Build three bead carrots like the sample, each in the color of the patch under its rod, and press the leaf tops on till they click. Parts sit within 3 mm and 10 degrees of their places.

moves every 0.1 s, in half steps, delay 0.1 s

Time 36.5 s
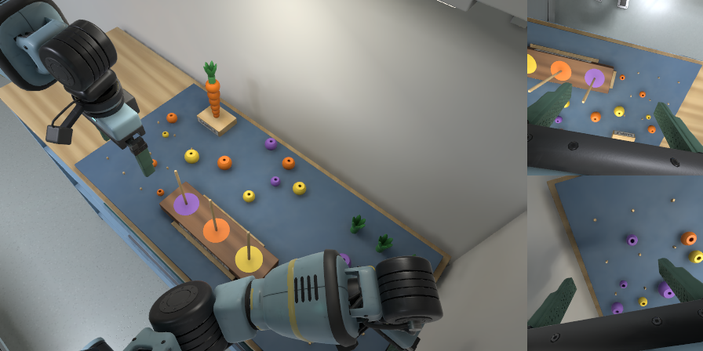C556 R546663280499600500425500566110e474636276 L438630347499600500424500565110e366585374

hold
R504496507504502497500
R508492521510502490500
R516486538517504484500e491508498
R521482551522506479500e491512496
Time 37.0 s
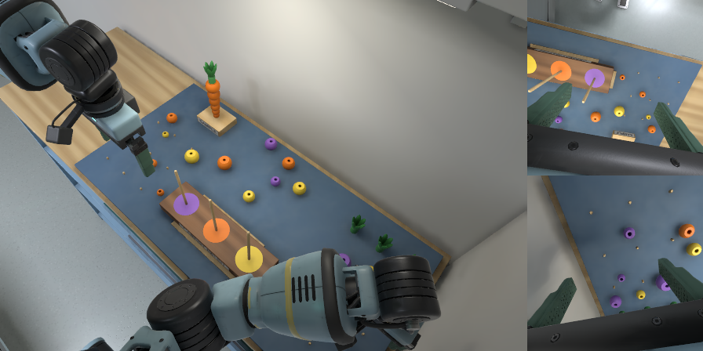C556 R548661285506600507426500567110e473636276 L438630347499600500424500565110e366585374

R525480552526508476500e489516494
R524478556527506474500e490522490
R524478556527506474500e493528483
R524476556525506474500e494528481
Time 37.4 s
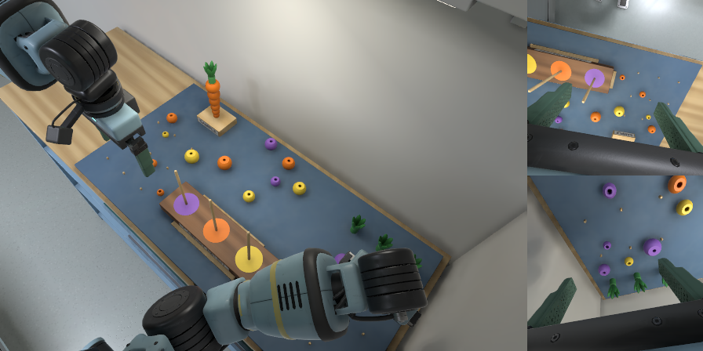C556 R553656297526593525430500571110e471641274 L438630347499600500424500565110e366585374

R525476554525506474500e496530478
R525476554527508474500e497530476
R523476554525508472500e497532474
R523474554525506472500e500530471
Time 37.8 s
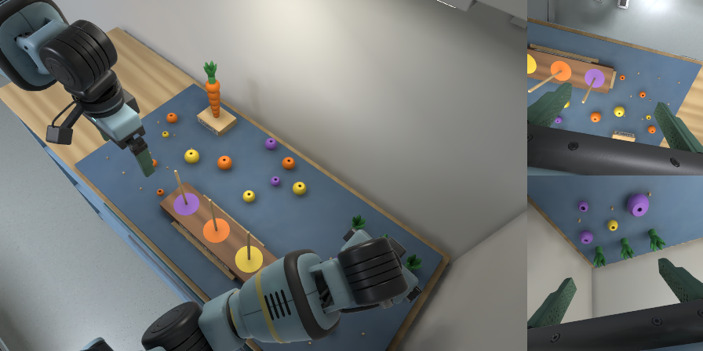C556 R559651309545580539434500575110e470647269 L438630347499600500424500565110e366585374

R523476553525506472500e506530468
R523474553525506472500e509528465
R523474553523506473500e503522475
R522472551523506471500
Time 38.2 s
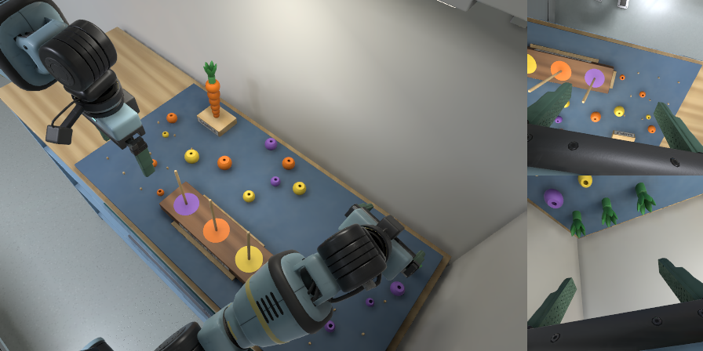C556 R563646319560563548437500578110e472652264 L438630347499600500424500565110e366585374

R522472551523506471500
R522472551522508469500e500506492
R519474545521506471500e507506486
R517480535516504478500e503502495
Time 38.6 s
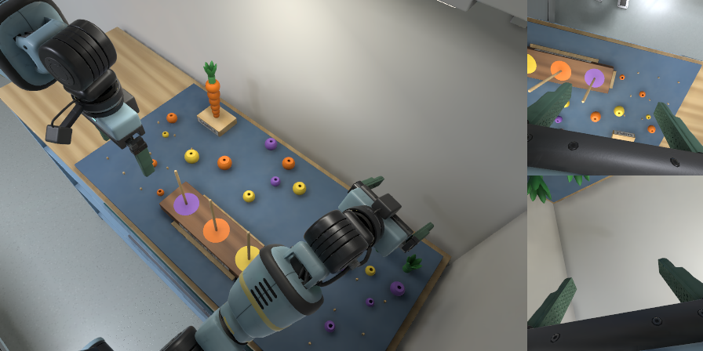C556 R568640331574540553442500581110e471653262 L437630347499600500424500565110e366585374

R511488522509504486500e500498502
Re498500500
R500498502502500498500
hold
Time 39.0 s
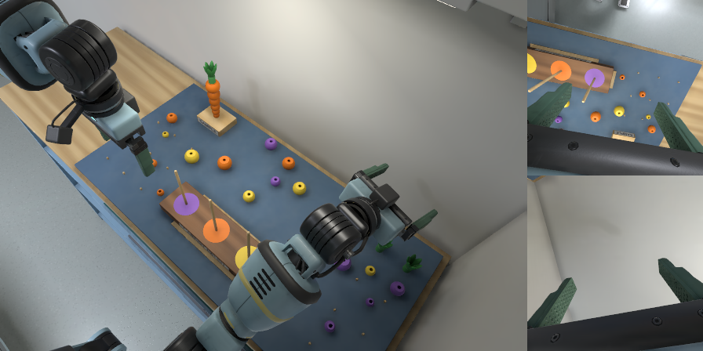C556 R570637335579530554443500582110e471653262 L438630347499600500424500565110e366585374

hold
B500502498
B498506492
B496512484
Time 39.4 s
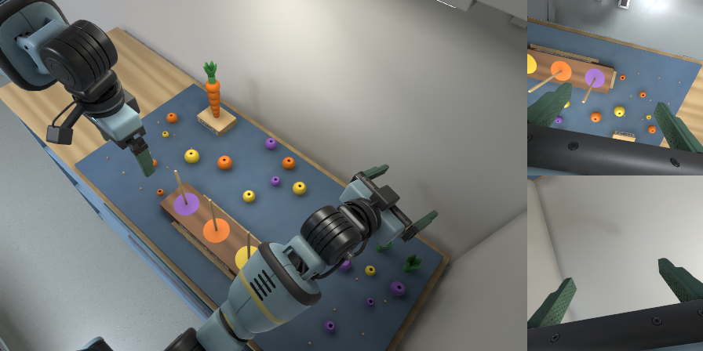C556 R570638334579530554444500583110e471653262 L438630347499600500424500566110e366585374

B495519477
B494524471
B492528466
R500500500 B492532461
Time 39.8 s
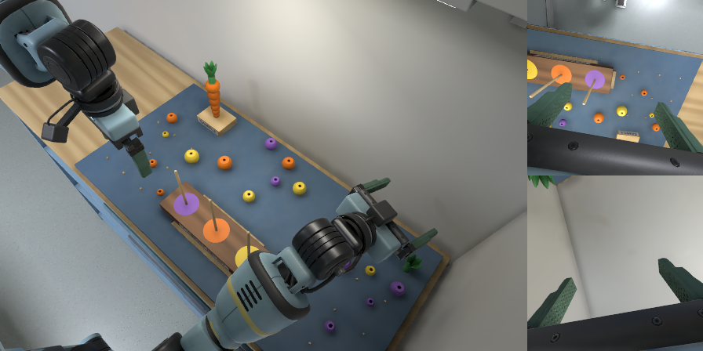C556 R568638325583530548450500587110e465653260 L437630348499600500430500571110e368585379

B492534458
B491535457
B491534457
B492533459
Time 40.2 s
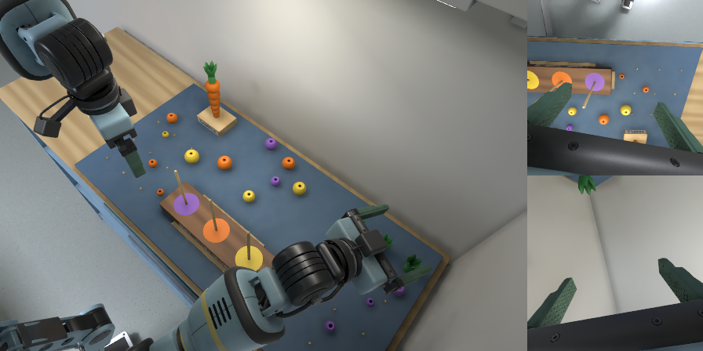C556 R562637307589530535463500593110e449653257 L435630349499600500441500581110e372585391

B492531462
B493527466
B494523471
B495517478
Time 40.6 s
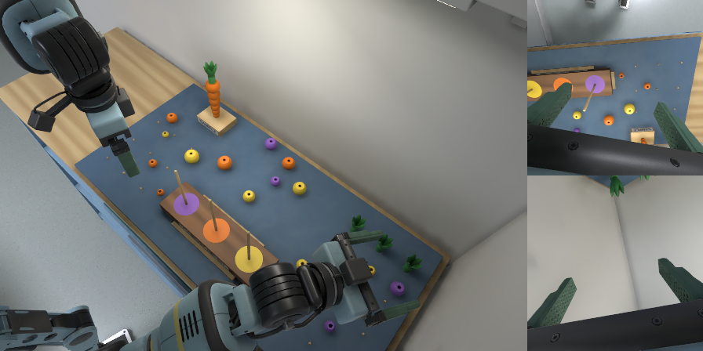C556 R556637296592530527472500596110e441653257 L434630350499600500449500586110e375585397

B497511486
B498505493
hold
hold
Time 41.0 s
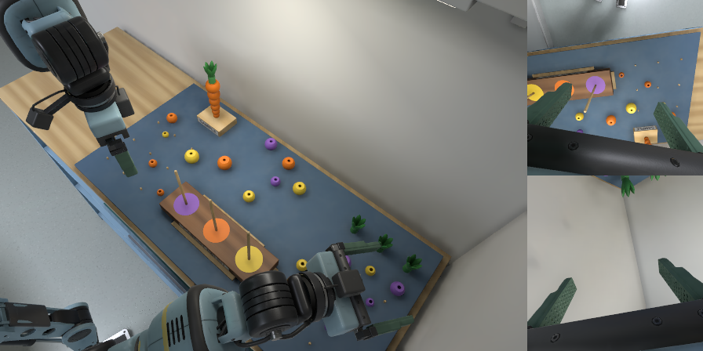C556 R554637291593530523476500597110e436653258 L434630350499600500452500588110e377585400

hold
hold
hold
L502500500
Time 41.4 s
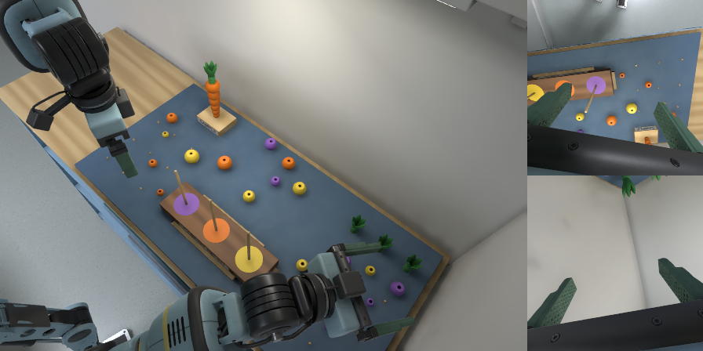C556 R554638291593530523476500597110e436653257 L434630350499600500452500588110e377585400

L509500502499502496500
L517500505500504490500
L528500509499506484500
L540500514500510480500
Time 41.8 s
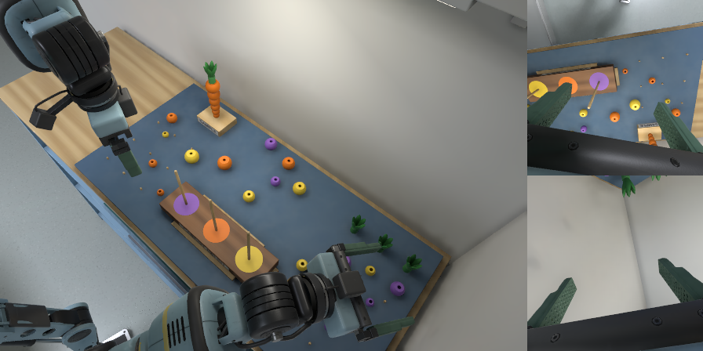C556 R554638291593530523476500597110e436653257 L437630350504600500454502589110e377585400

L551496518501512473500
L560492523501514467500e486502509
L567486529505518462500
L575480536510522457500
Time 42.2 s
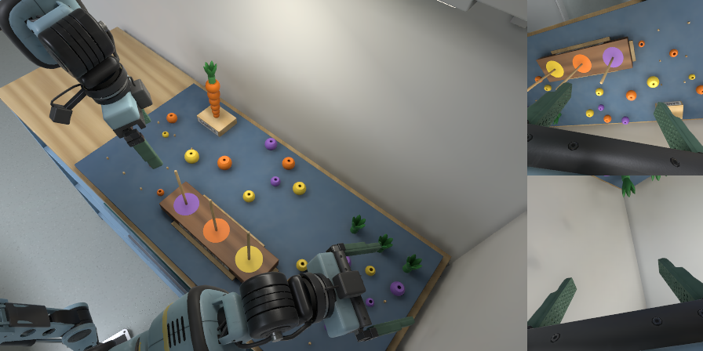C556 R554638291593530523476500597110e436653257 L449629355526597499465511593110e374587402

L578470541515526452500
L579460549522528449500
L580448553530530445500
L575436556538532443500
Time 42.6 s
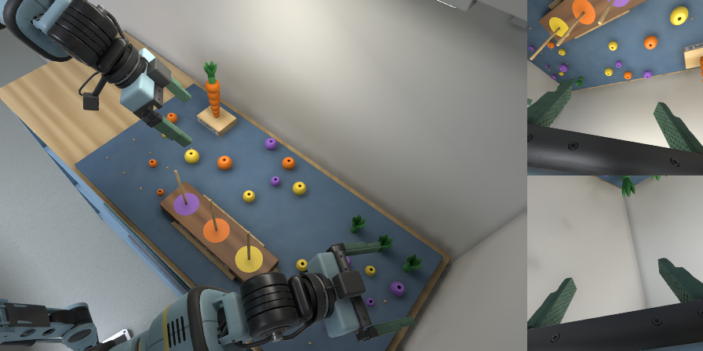C556 R554638291593530523476500597110e436653257 L466622365558581502488506599110e370589404

L567426560545532442500
L557418560554532442500
L544412554562534445500
L530408549570532445500
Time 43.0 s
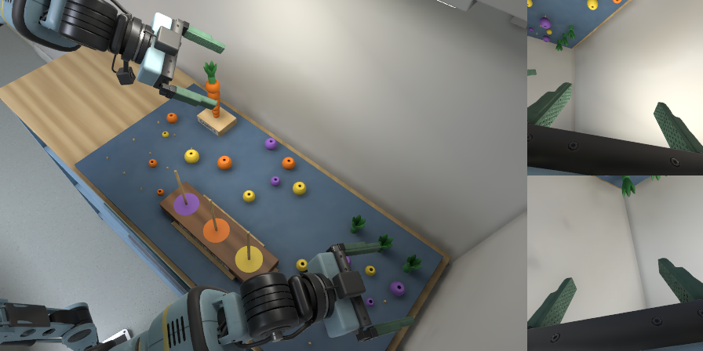C556 R554638291593530523476500597110e436653257 L481603379590543507510464593110e363591408

L517410543579530447500
L504416532586528452500e467518511
L492424520591526455500
L482434510593524457500
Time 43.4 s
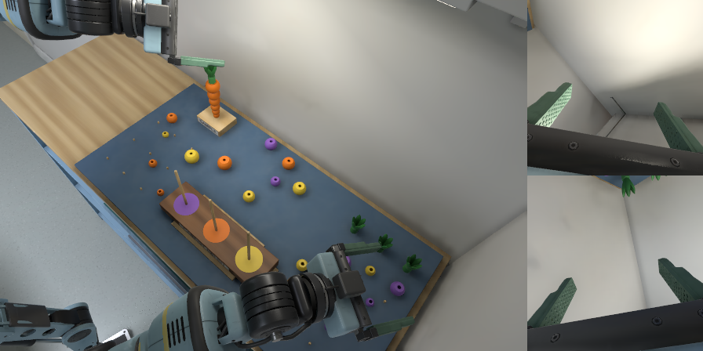C556 R554637291593530523476500597110e436653257 L483584386600504500504413549110e356594410

L474452501594522461500
L468468494595520464500
L465486489596518468500
L463502487592516473500
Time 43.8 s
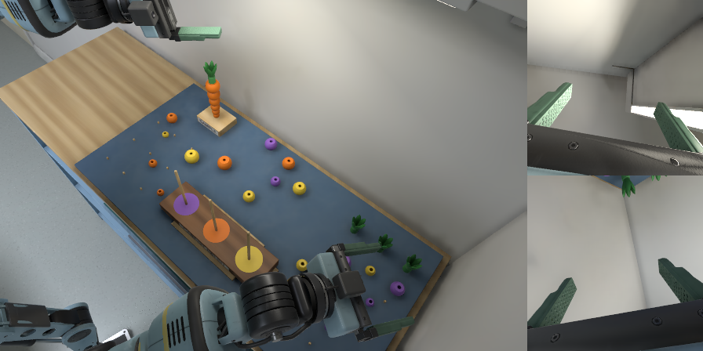C556 R554638291593530523476500597110e436653257 L476577385596485478481404480110e348596412

L463518487589516478500
L463528489586516481500
L464540493580516484500
L466548495573516487500
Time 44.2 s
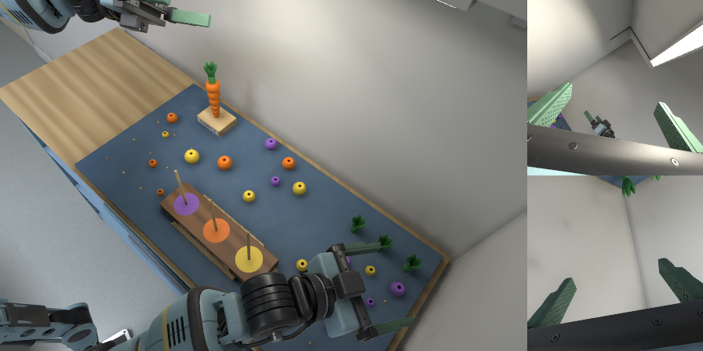C556 R554638291593530523476500597110e436653257 L468583383590492458462440430110e342598413

L467548500565514491500
L470550504560514494500
L471548508554514495500
L475544507544512497500
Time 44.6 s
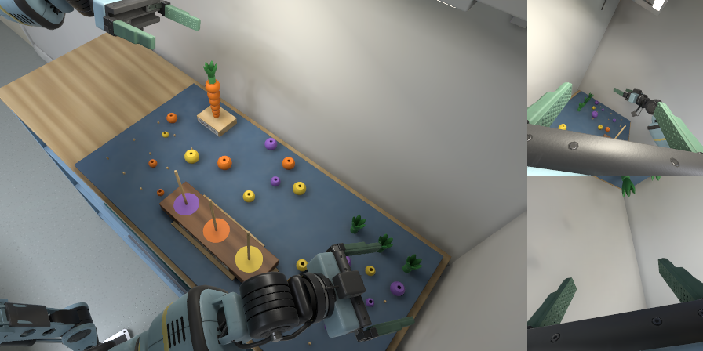C556 R554637291593530523476500597110e436653257 L461594383585509448451480415110e338598413

L479538508536510499500
L483530507529508500500
L489520506520506500500
L493512506510504500500
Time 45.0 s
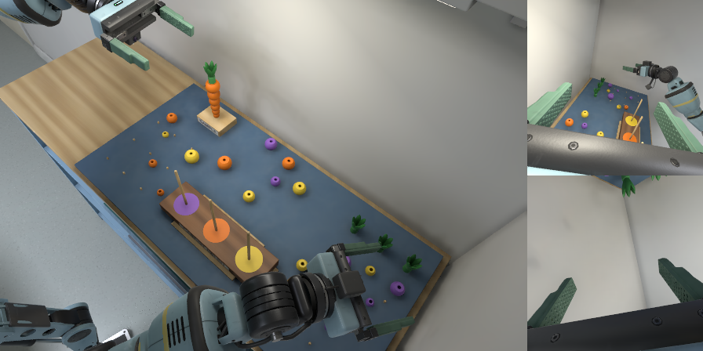C556 R554637291593530523476500597110e436653257 L457601385582521446445500416110e335598414

L496506503504500501500
hold
hold
hold
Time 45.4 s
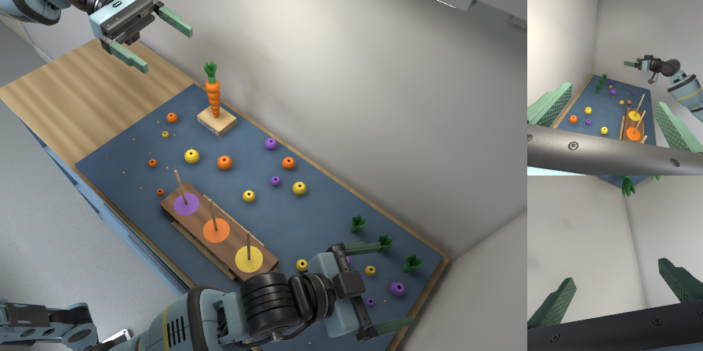C556 R554637291593530523476500597110e436653257 L456601385582522447445501416110e335598414

hold
R504490501497500495500
R511470502491498487500
R516446507483498477500
R521424512473496467500
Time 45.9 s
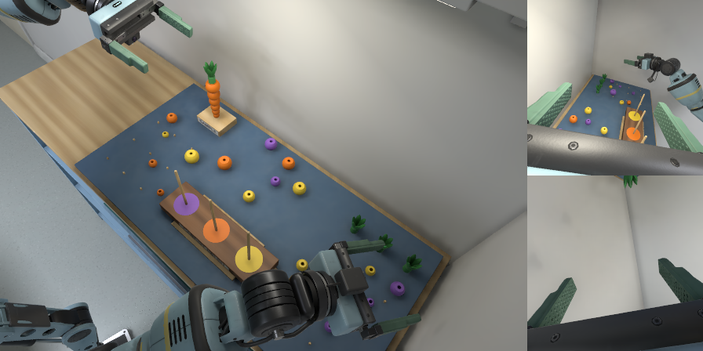C556 R556633291594525522475506597110e437653257 L457601385582522447445501416110e335598414

R522402516467496456500
R517382523459494447500
R509368533451494439500
R499362543445494430500
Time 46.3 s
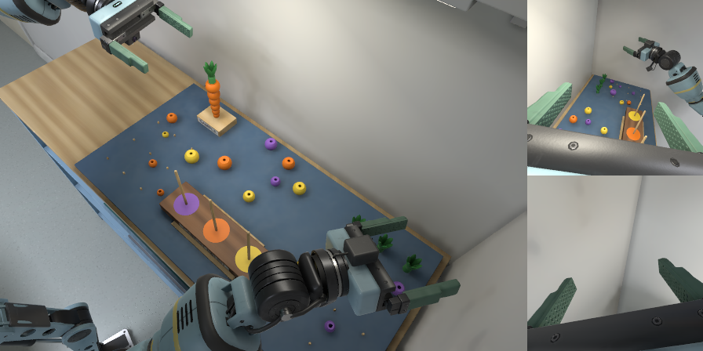C556 R560610296597496523481542589110e444649254 L457601385582522447445501416110e335598414

R483364557438492425500
R469372568431492422500
R458392574426492419500
R449422580422492418500
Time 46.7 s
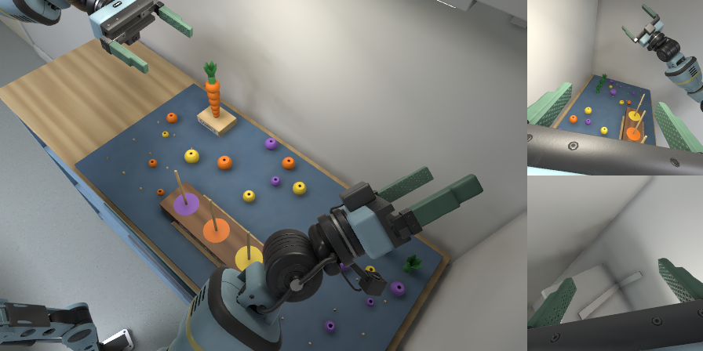C556 R554578311578456543520584550110e457638246 L457601385582522447445501416110e335598414

R446454578420492418500
R451490571417490421500
R461524557415490425500
R473554538417492431500e533452452
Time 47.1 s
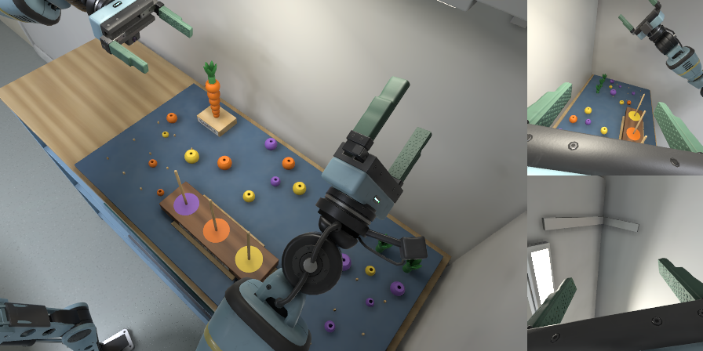C556 R545573325550454573563577505110e464630238 L457601385582522447445501416110e335598414

R487574519418492439500e528454456
R504588497422492448500e524454456
R513590475428492455500e518456458
R520590459434494464500e515462462
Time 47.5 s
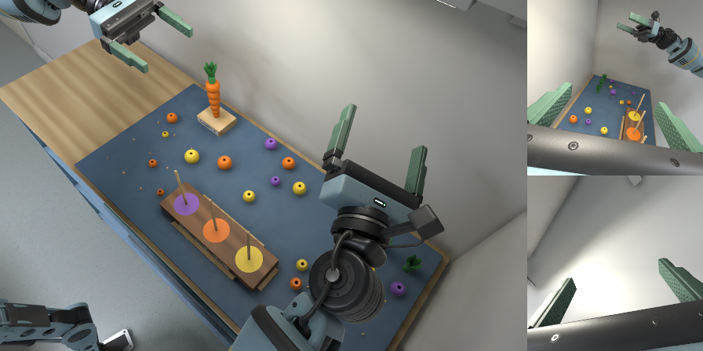C556 R543589328532488594590535474110e470620228 L457601385582522447445501416110e335598414

R525580452441496473500
R523568451451496481500
R519552455463496487500
R515536464474498491500
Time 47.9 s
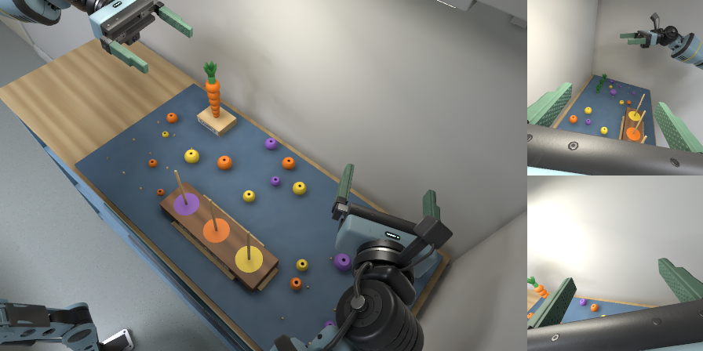C556 R548607317530524593595503469110e473612220 L457601385582522447445501416110e335598414

R508518480485500495500
R503506493
hold
hold
R500508502 L502506502
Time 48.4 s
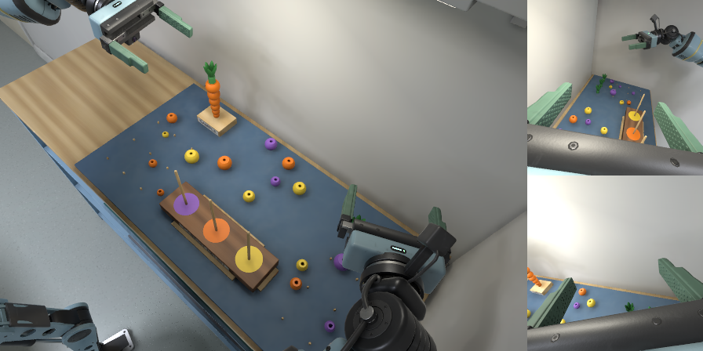C556 R549609314530529591595499469110e473611219 L457601385582522447445501416110e335598414

R502524502498500502500e505518497 L502520502e505528503
R502540502e513536491 L502534502498500502500e507550507
R502552502498500502500e519552484 L502548502e506560511
R502540500e521554482 L502542502500500500500e504560511
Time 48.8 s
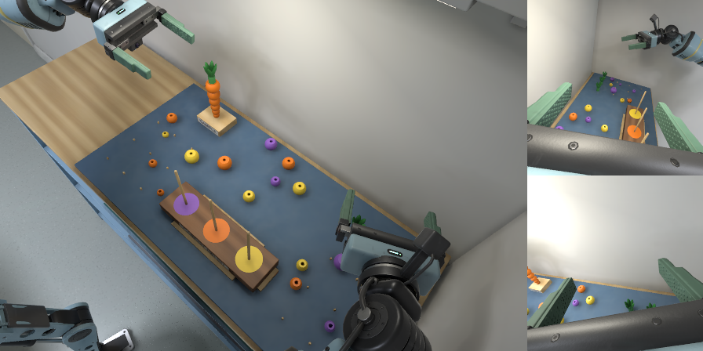C556 R550616314530531590595500469110e474615218 L457607385581523447445500416110e336604414

R500550498e517560484 L500550500e504566509
R500542498e514556487 L500544498e502560508
R500536500e512550489 L498538498e502552508
R500534500e513546491 L498534500e502552508
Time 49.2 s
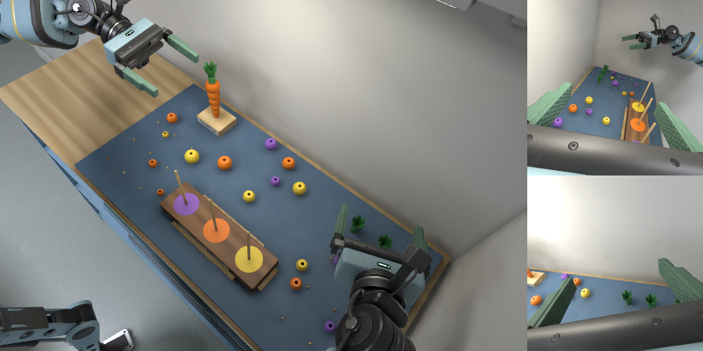C556 R550628314530531590595500469110e479630214 L457619386581523447445500416110e336620417

R498534500e511548492 L500536500e503552505
R498532500e509546494 L500534498e503550505
R500532498e509544494 L500534498e503548504
R500532498e507544496 L498534500e503546504
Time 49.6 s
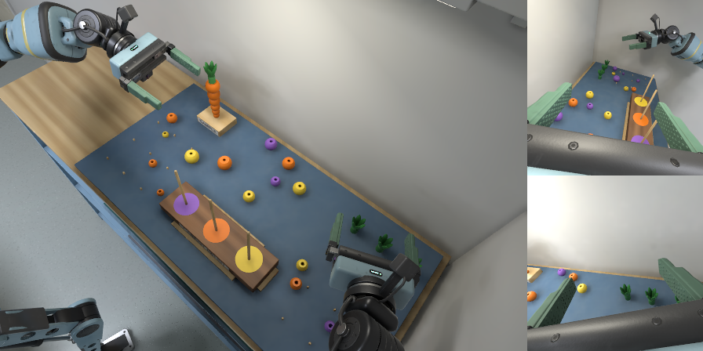C556 R550634314530531590595500469110e480638213 L457626385581523447445500416110e337629418

R500530500e507542496 L498532500e503546504
R500536500e505544497 L500536500500500498500e503550504
R500536500e505544497 L500536500e502548502
R500534500e504544497 L500536500e502548502
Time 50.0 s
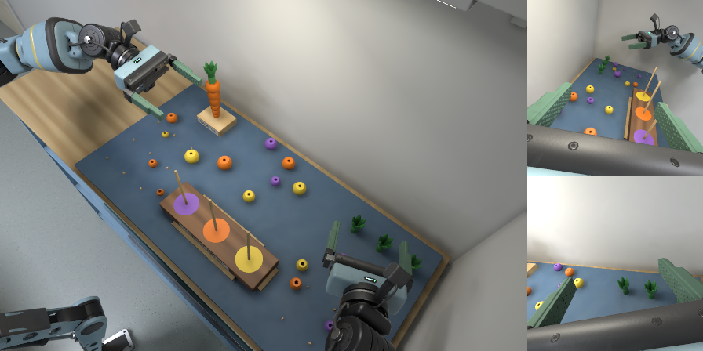C556 R550642314530531590595500469110e482648212 L457634385581523447445500416110e337639419

R498534500502500498500e504544497 L500536498e502546502
R500532500e504542497 L500534498e502544502
R500532500e504540499 L500534500e502546502
R498534500e504542499 L500536500e502548500
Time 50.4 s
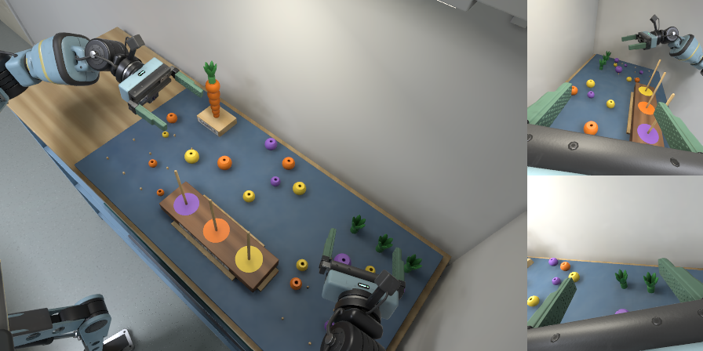C556 R550649314530530591595499468110e483657211 L457641385582522447445500416110e338650419

R500534500e504542499 L500536500502500500500e504550499
R500528500e504538501 L500528500502500498500e504548501
R500518500e504530501 L500518498e506538501
R500504500 Le504522499
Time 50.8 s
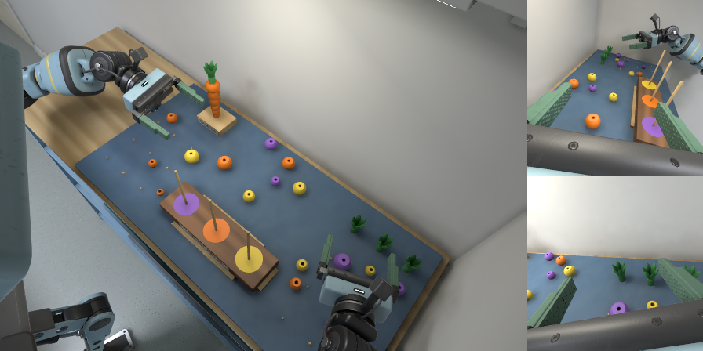C556 R549657314530530591595499469110e484666211 L457649385582522447445501416110e339660419

L498500500
hold
hold
hold
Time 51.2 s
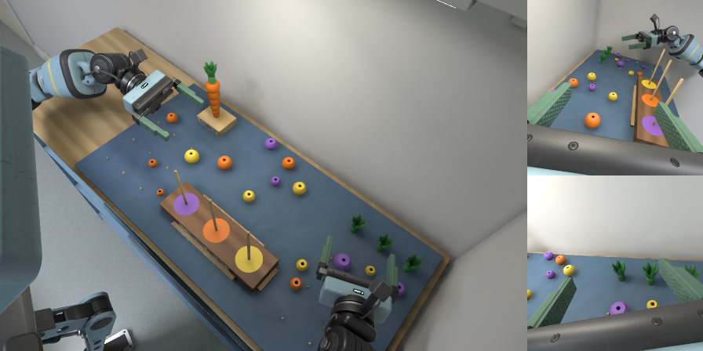C556 R549657314530529591595499469110e484668211 L456649385582522447445501416110e339663419

hold
Re501492494
Re503478485
Re504470481
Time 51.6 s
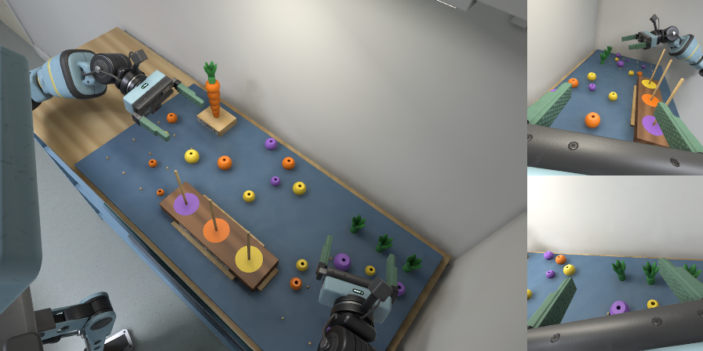C556 R549657314530530591595499469110e484667211 L456649385582522447445501416110e339663419

Re505468483
Re503470485
Re501470485
R500502498e502472489
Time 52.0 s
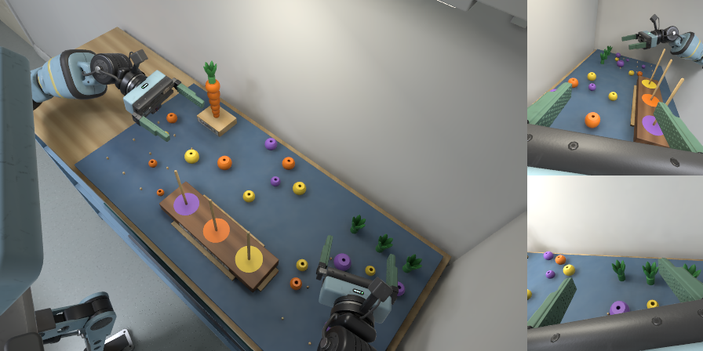C556 R549657314530529591595499468110e485660207 L456649385582522447445501416110e339663419

Re501484494
hold
hold
hold
